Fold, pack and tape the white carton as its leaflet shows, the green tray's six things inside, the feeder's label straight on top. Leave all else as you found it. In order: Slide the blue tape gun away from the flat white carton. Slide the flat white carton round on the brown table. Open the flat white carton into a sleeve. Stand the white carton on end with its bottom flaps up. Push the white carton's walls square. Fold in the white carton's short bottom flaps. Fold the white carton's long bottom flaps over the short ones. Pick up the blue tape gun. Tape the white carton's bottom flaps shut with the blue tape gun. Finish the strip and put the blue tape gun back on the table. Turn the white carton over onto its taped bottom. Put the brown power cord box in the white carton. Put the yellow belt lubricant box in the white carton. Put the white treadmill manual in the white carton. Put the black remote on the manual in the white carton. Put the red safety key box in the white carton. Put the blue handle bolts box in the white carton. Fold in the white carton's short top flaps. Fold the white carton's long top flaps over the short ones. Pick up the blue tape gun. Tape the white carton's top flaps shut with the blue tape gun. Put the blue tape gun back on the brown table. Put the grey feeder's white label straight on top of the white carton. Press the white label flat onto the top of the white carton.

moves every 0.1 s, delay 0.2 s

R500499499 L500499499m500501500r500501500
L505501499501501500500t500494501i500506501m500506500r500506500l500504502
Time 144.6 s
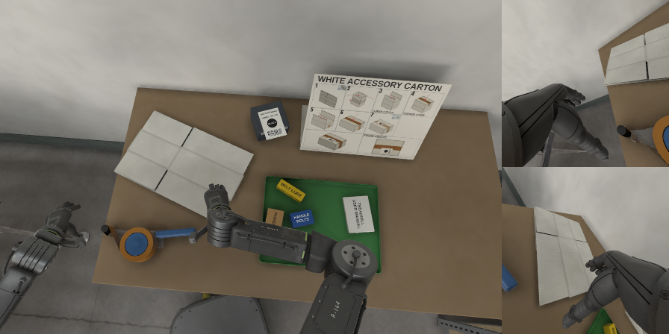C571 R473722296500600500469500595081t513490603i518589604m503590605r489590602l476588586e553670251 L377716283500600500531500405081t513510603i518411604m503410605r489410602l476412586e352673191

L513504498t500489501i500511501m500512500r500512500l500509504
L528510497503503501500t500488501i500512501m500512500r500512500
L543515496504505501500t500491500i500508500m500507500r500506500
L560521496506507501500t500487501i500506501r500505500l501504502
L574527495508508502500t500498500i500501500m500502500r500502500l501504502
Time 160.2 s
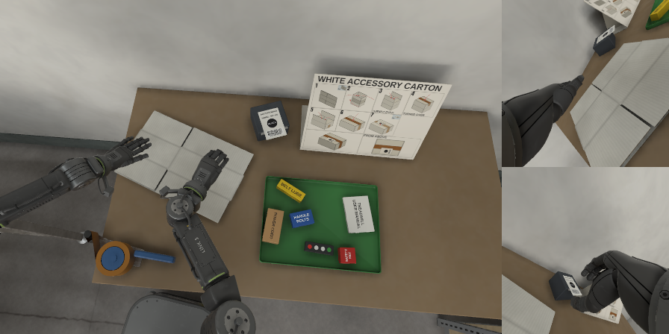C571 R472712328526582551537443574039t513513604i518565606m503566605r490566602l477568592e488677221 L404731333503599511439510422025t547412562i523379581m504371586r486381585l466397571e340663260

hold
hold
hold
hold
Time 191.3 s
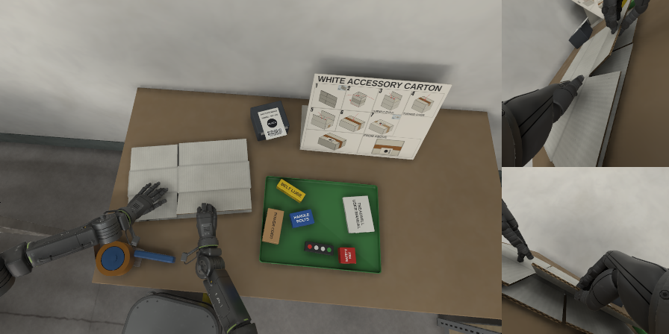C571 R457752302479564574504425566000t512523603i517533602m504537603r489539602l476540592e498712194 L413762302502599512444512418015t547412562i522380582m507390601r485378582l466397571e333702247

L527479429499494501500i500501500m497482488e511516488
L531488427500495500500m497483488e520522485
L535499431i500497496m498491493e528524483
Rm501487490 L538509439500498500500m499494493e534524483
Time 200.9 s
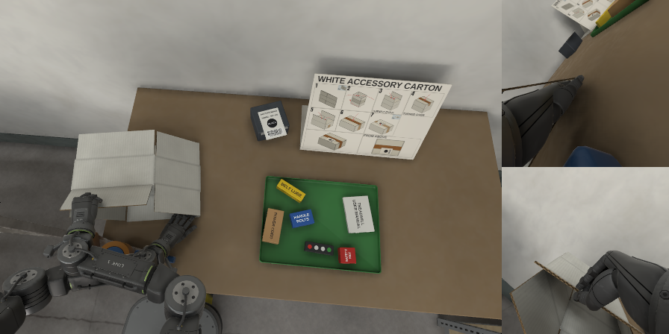C571 R379720299481588544494454589001t512521604i517533602m504537600r490537601l476540592e461693234 L439771282504598518451517414025t547412562i523380582m504371585r485379582l466396571e354713239

Li496507506
Rt507540478m501488494r500500501 Lm504526520l499500500
Li496505505
Li496506506
Rr500499499
Li496506506
R498502500
R502499500
R508494500
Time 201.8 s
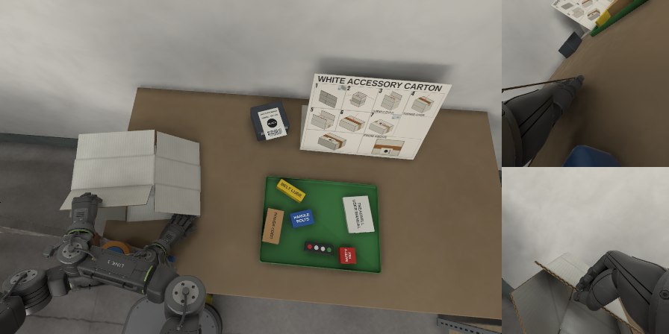C571 R379720299481588544494454589001t513522604i517533602m504537600r490537602l476540592e461693234 L439772282504598517451517414025t547412562i522379581m504370584r485378581l466397571e354713239

R521488500498500501500
R534482500499500501500 Lm504527521
R547480499500501501500e544492497 Li496506507
R555482499501501501500e551492493
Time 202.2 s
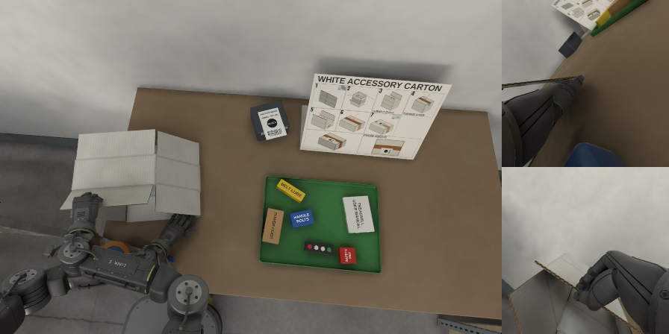C571 R382717299480588544493454589000t513522604i517533602m504537601r490537602l476540592e463692234 L438772282504598517451517414025t547412562i522379581m505370584r485378581l466397571e354713239

R560488499503501501500e555494487 Lm502528521
R562495499505501501500e556497481
R562502499505501501500e553500476 Li496507507
R558507499505501502500t506541478m501489494e549501473 Li496508507m502528521
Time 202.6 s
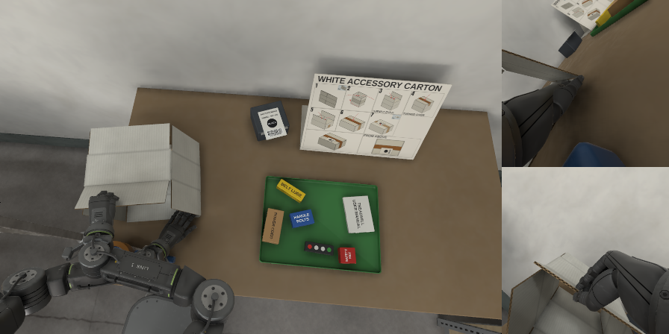C571 R398710298480585549493449586002t513520604i517533602m504537600r489538602l476540592e478690232 L439772282504598517451517414025t547412562i522379581m505370584r485378581l466397571e354713239

R548509500504501502500
R537510500 Li497506506
R523509501500500501500 Li498506506
Lm503528521
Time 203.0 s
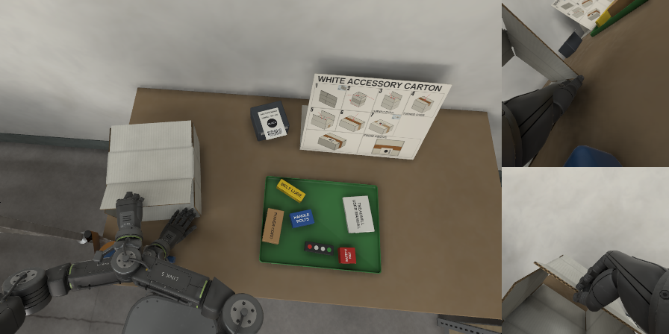C571 R415710298480580556494442581002t512520604i517533602m504537600r489538602l476540592e493690225 L439771282504598517451517414025t547412562i521380581m504370585r485378581l466397571e354713239

hold
R501505501 Li499506506
hold
Lm503529521
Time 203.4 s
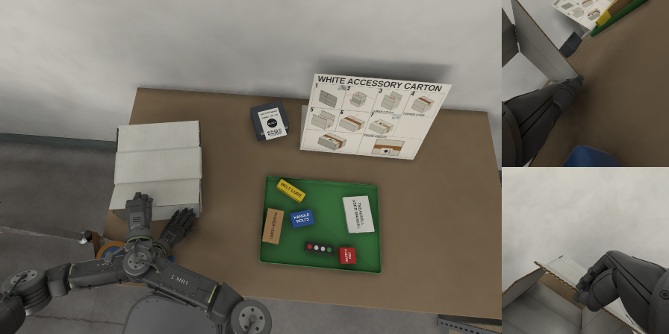C571 R419711298480579558494440580002t512520604i517533602m504537600r489538602l476540592e498690221 L439772282504598517451517414025t547412562i521380581m504370585r485378581l466397571e354713239

R500501501500500500500
Li499506506
Rm501489495
hold
Li499506506
R500500501500500500500 Lm502528521
